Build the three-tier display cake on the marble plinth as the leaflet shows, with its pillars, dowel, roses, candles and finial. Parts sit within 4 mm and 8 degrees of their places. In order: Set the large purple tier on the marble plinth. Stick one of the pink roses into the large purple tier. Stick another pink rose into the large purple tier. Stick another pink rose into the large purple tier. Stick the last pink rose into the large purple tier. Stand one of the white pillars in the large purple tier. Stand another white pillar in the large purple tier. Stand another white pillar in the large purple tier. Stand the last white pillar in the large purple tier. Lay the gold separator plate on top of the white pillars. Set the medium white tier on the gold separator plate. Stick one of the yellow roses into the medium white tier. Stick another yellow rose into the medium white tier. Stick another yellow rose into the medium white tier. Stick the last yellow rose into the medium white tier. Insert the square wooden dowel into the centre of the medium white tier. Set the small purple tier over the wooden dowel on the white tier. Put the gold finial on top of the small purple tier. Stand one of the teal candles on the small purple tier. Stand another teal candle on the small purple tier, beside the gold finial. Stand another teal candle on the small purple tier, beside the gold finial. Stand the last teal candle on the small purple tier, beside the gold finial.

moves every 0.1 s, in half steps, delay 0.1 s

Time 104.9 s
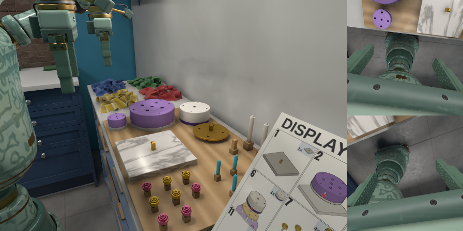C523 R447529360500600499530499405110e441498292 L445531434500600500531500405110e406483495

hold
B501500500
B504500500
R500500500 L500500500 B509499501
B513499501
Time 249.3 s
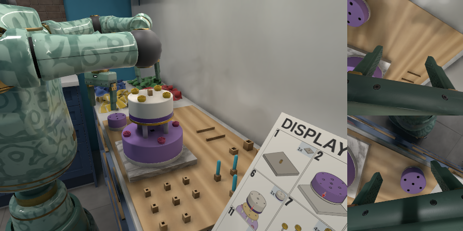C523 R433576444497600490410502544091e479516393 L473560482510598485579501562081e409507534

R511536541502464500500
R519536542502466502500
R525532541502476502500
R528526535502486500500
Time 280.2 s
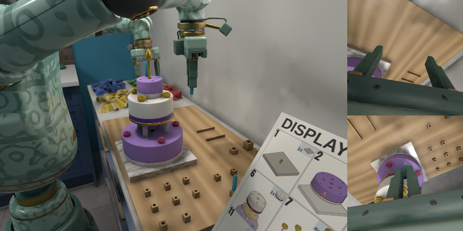C523 R509541400503600500520500402008e484486331 L473560482510598485579501562081e409508534

R437430538500474500500
R444444533500482500500
R452460528500490500500
R466478521500494500500
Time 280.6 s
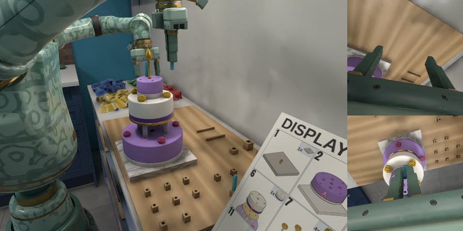C523 R496526408503600501538500407008e481477337 L473560482510598485579501562081e409508534

R480498511
R491506505
R496504501
hold
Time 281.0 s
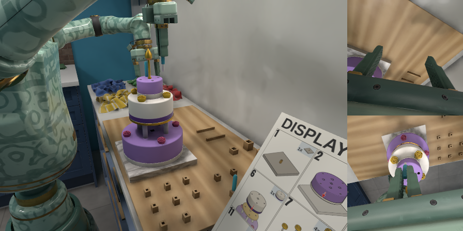C523 R491524411503600501540499409008e481475339 L473560482510598485579501562081e409508534

hold
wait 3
R500500498
hold
hold
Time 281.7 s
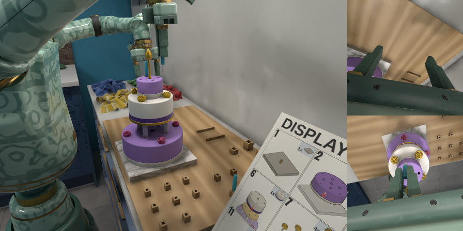C523 R491525411503600501540500408008e481476339 L473560482510598485579501562081e409508535

hold
R492502497
R485506491
R481506491
R481506493
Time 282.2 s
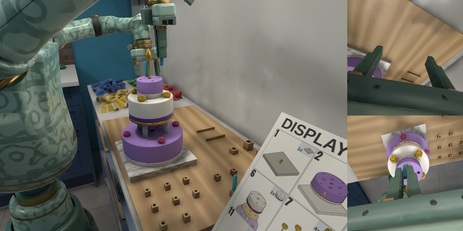C523 R489525410503600501540500408008e481476338 L473560482510598484579501562081e409508535

R489510496
R496512499
R500514500
R500518500
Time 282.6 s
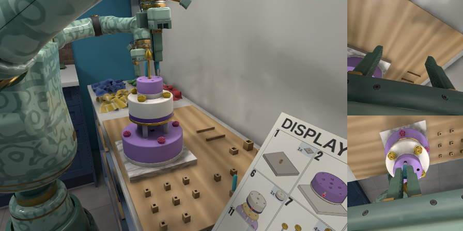C523 R487527409503600501540500408008e481477337 L473560482510598485579501562081e409508535

R498526498
R498530498
R500520500
R500506500
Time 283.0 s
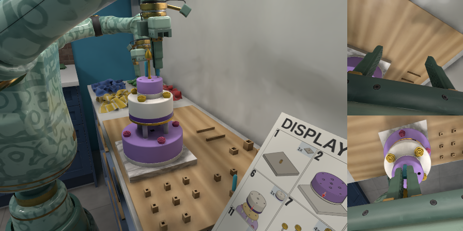C523 R487533409503600501540500408008e482480336 L473560482510598485579501562081e409508535

hold
hold
R500502500500500500513
hold
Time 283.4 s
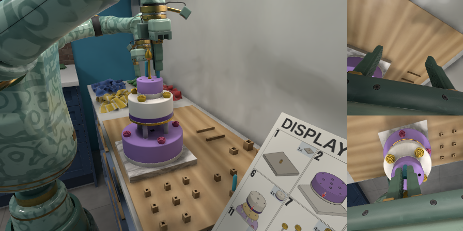C523 R487533409503600501540500408008e483480336 L473560482510598485579501562081e409508535

R498500500
R498498500
R498496500
R500492500
R500484500
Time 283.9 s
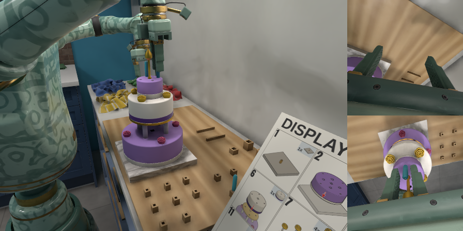C523 R487534409503600501540500408021e483480336 L473560482510598485579501562081e409508535

R498470500
R501462496
R520466477500504500500
R542478455500510498503
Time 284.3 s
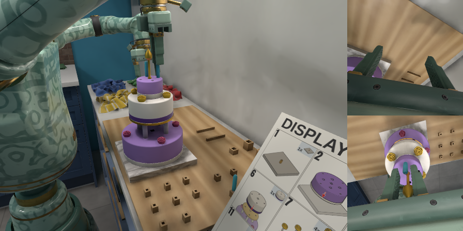C523 R487528409503600501540500408021e481477336 L473560482510598485579501562081e409508534

R557508439501516494500
R560538435499520492500
R560558437499524492500
R557566441500528490505
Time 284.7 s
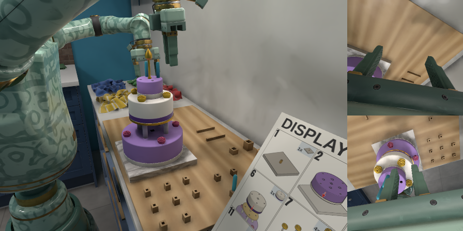C523 R498529397507600501530499405024e480479327 L473560482510598485579501562081e409508535

R555568442500530488500
R552572444498532487500
R550574446498534487500
R548574447500534488504
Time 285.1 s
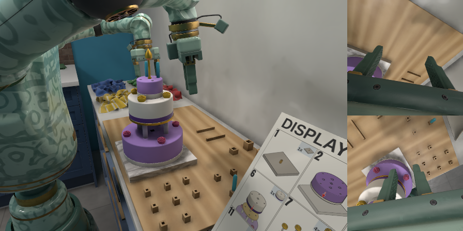C523 R511545385514599498508497400029e480488317 L473560482510598485579501562081e409508535

R548576447500532486500
R548576447500532488500
R547576449500530488500
R547578451500526490500
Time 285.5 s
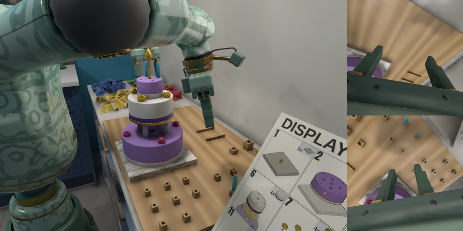C523 R521561373522597494483497401033e480497312 L473560482510598485579501562081e409508535

R543574453499522492500
R538566456499518492500
R532552465501512494500
R525540474
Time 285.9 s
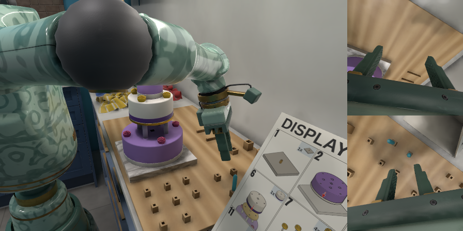C523 R530577363526596489466498406033e481506309 L473560482510598485579501562081e409508535

R517528483500502498500
R510516490
hold
hold
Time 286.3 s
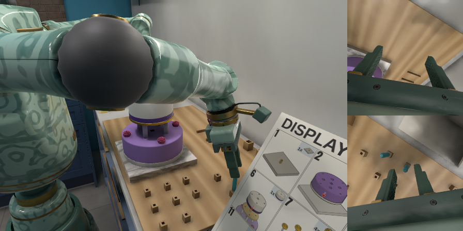C523 R534584359527596489464499407033e481510308 L473560482510598485579501562081e409508535

hold
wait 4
R500510502
R500524502
R500530500
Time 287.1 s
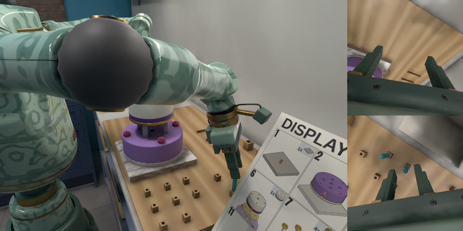C523 R535585359527596489464499407033e481510309 L473560482510598485579501562081e409508534

R498528500
R498520500500500498500
R500512500
hold
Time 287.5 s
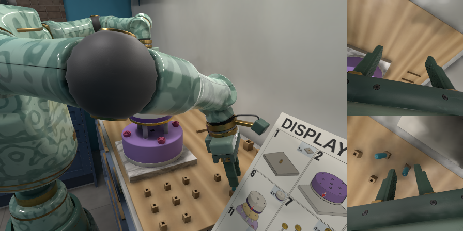C523 R535591359527595489464499407033e482513309 L473560482510598485579501562081e409508534

hold
R498500500500500500466
hold
hold
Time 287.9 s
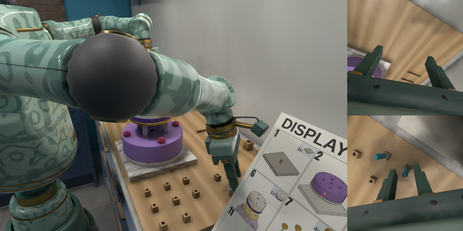C523 R535592359528595489464500407016e482513309 L473560482510598485579501562081e409508535

hold
R500498500
R500488500
R500476500
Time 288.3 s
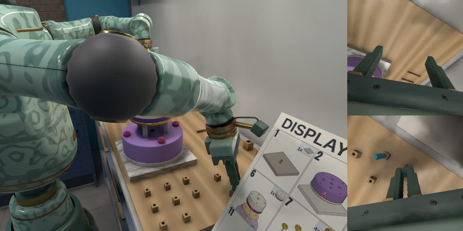C523 R535591359528595488464499407008e482513309 L473560482510598485579501562081e409508534

R500462500
R496450499500498500500
R474440500500496500500
R449432501500492500500
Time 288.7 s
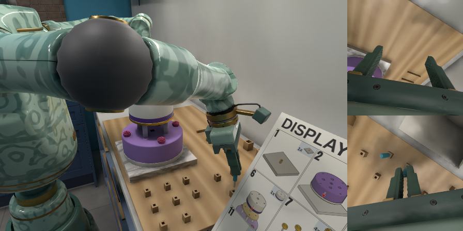C523 R534583359528595489465499406008e481510308 L473560482510598485579501562081e409508535

R435426509500486502500
R430422518500480502500
R428420528500476502500
R427418534500472502500
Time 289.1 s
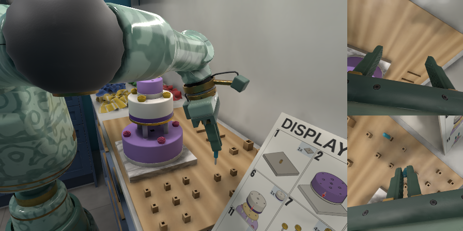C523 R520566362530595493476500403008e475503302 L473560482510598484579501562081e409508535

R428418538500468502500
R428422540499468504500
R429422547499468504500
R430424551500466502500
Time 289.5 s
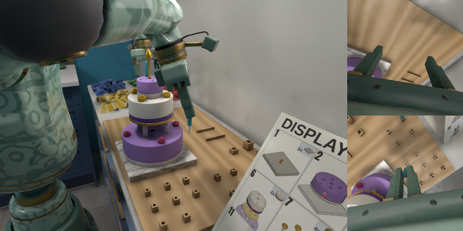C523 R505549370530596500499500400008e472496300 L473560482510598485579501562081e409508534

R432426555500466502500
R431430557500468502500
R432432563500470502500
R432438567500472502500
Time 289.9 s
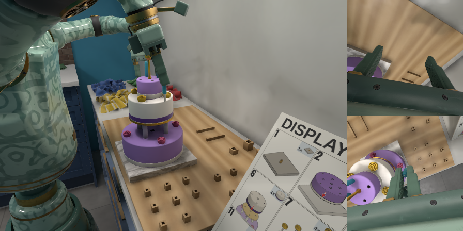C523 R491534382529596506523499403008e472486305 L473560482510598485579501562081e409508534

R437448572500476502500
R443458573502480502500
R456476567502486502500
R470494556502492502500
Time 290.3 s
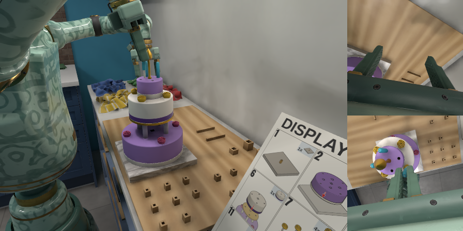C523 R479523397527596510538499408008e474476318 L473560482510598485579501562081e409508534

R483502540
R492504525
R496504511
hold
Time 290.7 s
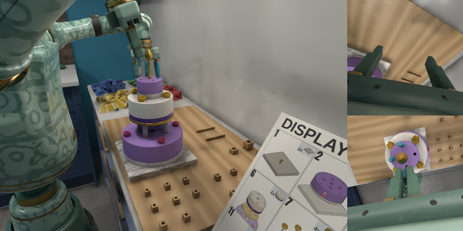C523 R476524404525596511540500408008e477474327 L473560482510598485579501562081e409508534

hold
hold
R500504498
R503508496
R500512498
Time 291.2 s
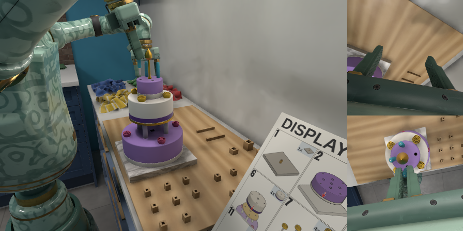C523 R476525404525596511540500408008e477474328 L473560482510598485579501562081e409508535

R500514500
R500516500
R498518498
R498526498
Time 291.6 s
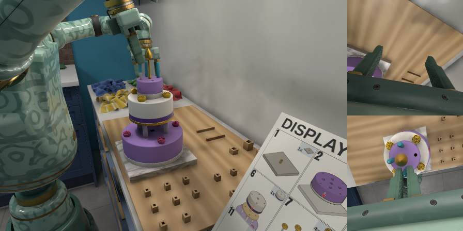C523 R476528404525596511540500408008e478476328 L473560482510598485579501562081e409508535

R500530500
R500518500
hold
R498500500
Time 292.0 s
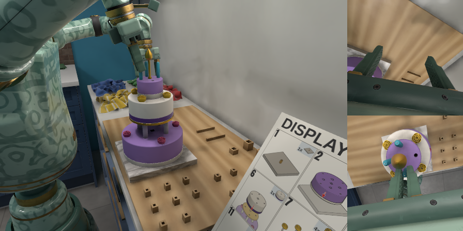C523 R476533404525596511540500408008e480478328 L473560482510598485579501562081e409508535

hold
R498500500500500500513
hold
hold
hold
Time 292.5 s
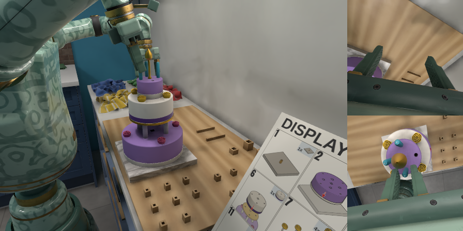C523 R476533404526596511540500408021e480478328 L473560482510598485579501562081e409508535

R500498500
R500492500
R500482500
R500470500
R499462496
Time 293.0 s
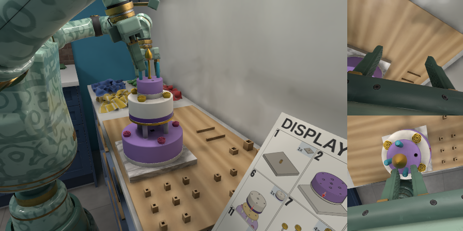C523 R476531404525596512540500408021e479478328 L473560482510598485579501562081e409508534

R502452478500504500500
R510450455500508500503
R531478438500514502500
R554512432499520504500
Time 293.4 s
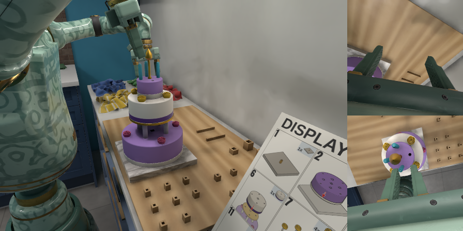C523 R477522399526596511538500407025e475474323 L473560482510598484579501562081e409508535

R567540439499526504500
R570554445499530504503
R569562451499532506500
R568564457501534506500
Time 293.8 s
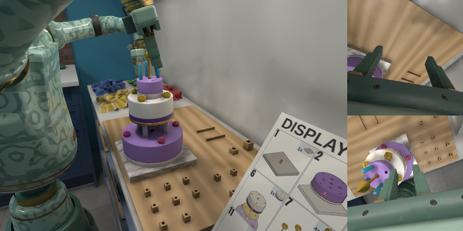C523 R490528386524597507520502402027e474482311 L473560482510598484579501562081e409508535

R566566461501536504500
R563566462499536504504
R565566467499536506500
R564566469499534506500
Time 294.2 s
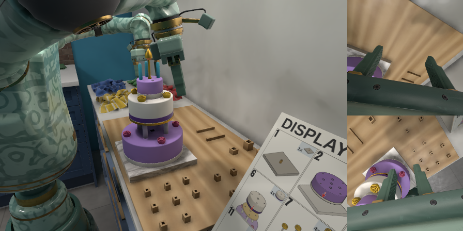C523 R506544377519598501491502400031e476492307 L473560482510598485579501562081e409508535

R564570470501534506500
R566570471501536504500
R568572473499534504500
R569574477499532504503
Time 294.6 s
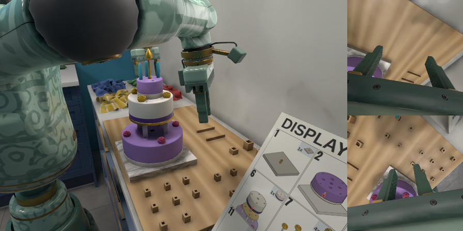C523 R518557371514599497469502405031e478498308 L473560482510598485579501562081e409508535

R569572479499530504500
R570572482500528502500
R567568485500522500500
R561558490502516500500
